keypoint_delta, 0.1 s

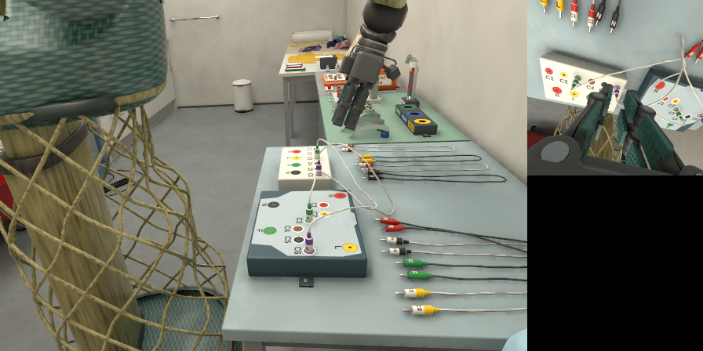R 171 250 794, -34 94 -6, -8 -9 -99, 19. Base. Camera 424, -3 43 90, 100 7 0

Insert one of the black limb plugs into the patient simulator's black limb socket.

R546513500466483509467485509 B500500500
